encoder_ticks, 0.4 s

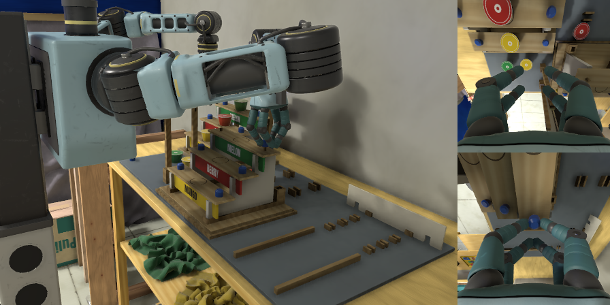R joints 106 42 -97 112 -80 94 -111, 426 -146 203, 1 -9 -100, 100 -1 1, 13, tips 19 -14 130, 19 16 131, -19 4 131, -19 -7 131. L joints 115 50 -103 104 -74 93 -39, 464 209 240, 0 0 -100, -1 -100 0, 30, tips 18 23 131, 19 -23 131, -19 -23 131, -19 23 131. Torso joints 675. Base. Camera -164 -862 477, 53 79 -31, 84 -55 3
3254,2528,946,3318,1135,3117,789,13,19,-14,130,19,16,131,-19,4,131,-19,-7,131,3354,2621,877,3226,1210,3101,1604,30,18,23,131,19,-23,131,-19,-23,131,-19,23,131,675,0,0,2048

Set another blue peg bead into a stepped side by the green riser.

3253,2530,929,3325,1126,3099,790,0,19,-4,126,19,-1,124,-19,-12,122,-19,8,123,3354,2621,877,3227,1210,3101,1604,30,18,24,131,19,-24,131,-19,-24,131,-19,23,131,675,0,0,2048
